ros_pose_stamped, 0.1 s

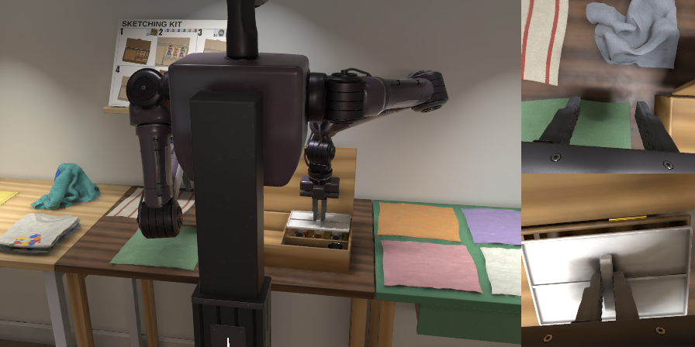R 328 -165 100, 8 0 -100, -2 -100 0, 11. L 383 216 145, 34 -2 -94, -5 -100 0, 60. Base. Camera -1165 -255 814, 92 16 -36, 17 -99 -1
right_pose: {position: {x: 0.3278, y: -0.1646, z: 0.1004}, orientation: {x: 0.999, y: -0.010, z: 0.042, w: 0.002}}
right_gripper: {position: 0.0114}
left_pose: {position: {x: 0.3832, y: 0.2157, z: 0.1448}, orientation: {x: 0.984, y: -0.026, z: 0.174, w: 0.005}}
left_gripper: {position: 0.0598}
base: {forward: 0.0000, left: 0.0000, turn_left: 0.000}

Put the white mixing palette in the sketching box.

right_pose: {position: {x: 0.3282, y: -0.1635, z: 0.0980}, orientation: {x: 0.999, y: -0.010, z: 0.042, w: 0.001}}
right_gripper: {position: 0.0078}
left_pose: {position: {x: 0.3829, y: 0.2154, z: 0.1446}, orientation: {x: 0.984, y: -0.026, z: 0.174, w: 0.005}}
